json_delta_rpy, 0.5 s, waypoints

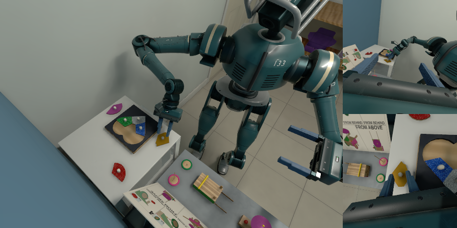R 430 -270 929, 53 3 -84, 6 -100 0, 32. L 436 135 1155, -15 -99 -7, -99 15 4, 110. Base. Camera 814 -81 1619, -56 -23 -79, -42 91 3

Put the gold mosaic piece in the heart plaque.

{"right": {"position": {"x": 11.9, "y": 1.4, "z": -23.0}}, "left": {"position": {"x": 0.0, "y": 0.0, "z": 0.1}}, "base": {"forward": -0.1, "left": -0.1, "turn_left": 0.0}}
